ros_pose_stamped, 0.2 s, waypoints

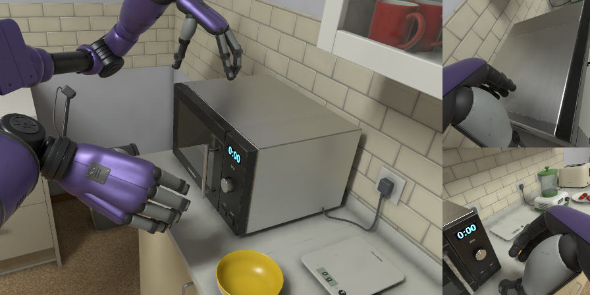R 652 243 155, 26 72 -65, 96 -28 7, 57, tips 27 37 218, 37 118 219, 7 122 219, -22 122 213, -48 133 191. L 546 767 283, 0 0 -100, -100 -1 0, 168, tips 26 19 216, 37 -182 218, 7 -183 219, -22 -184 213, -49 -181 180. Camera 962 -443 693, -23 84 -49, 95 30 8
right_pose: {position: {x: 0.6523, y: 0.2433, z: 0.1546}, orientation: {x: -0.717, y: -0.555, z: -0.356, w: 0.226}}
right_gripper: {position: 0.0567}
right_thumb: {thumb_x: 0.0265, thumb_y: 0.0373, thumb_z: 0.2176}
right_index: {index_x: 0.0366, index_y: 0.1181, index_z: 0.2195}
right_middle: {middle_x: 0.0072, middle_y: 0.1221, middle_z: 0.2193}
right_ring: {ring_x: -0.0217, ring_y: 0.1224, ring_z: 0.2128}
right_little: {little_x: -0.0480, little_y: 0.1327, little_z: 0.1913}
left_pose: {position: {x: 0.5459, y: 0.7670, z: 0.2825}, orientation: {x: 0.709, y: -0.705, z: -0.001, w: 0.001}}
left_gripper: {position: 0.1680}
left_thumb: {thumb_x: 0.0263, thumb_y: 0.0185, thumb_z: 0.2162}
left_index: {index_x: 0.0368, index_y: -0.1825, index_z: 0.2183}
left_middle: {middle_x: 0.0070, middle_y: -0.1831, middle_z: 0.2192}
left_ring: {ring_x: -0.0219, ring_y: -0.1840, ring_z: 0.2128}
left_little: {little_x: -0.0490, little_y: -0.1809, little_z: 0.1799}

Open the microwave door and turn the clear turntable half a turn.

right_pose: {position: {x: 0.6346, y: 0.2752, z: 0.1403}, orientation: {x: -0.704, y: -0.514, z: -0.412, w: 0.265}}
right_gripper: {position: 0.0402}
right_thumb: {thumb_x: 0.0265, thumb_y: 0.0472, thumb_z: 0.2176}
right_index: {index_x: 0.0366, index_y: 0.1131, index_z: 0.2195}
right_middle: {middle_x: 0.0072, middle_y: 0.1101, middle_z: 0.2193}
right_ring: {ring_x: -0.0217, ring_y: 0.1104, ring_z: 0.2128}
right_little: {little_x: -0.0480, little_y: 0.1217, little_z: 0.1913}
left_pose: {position: {x: 0.5460, y: 0.7671, z: 0.2824}, orientation: {x: 0.709, y: -0.705, z: 0.000, w: 0.000}}
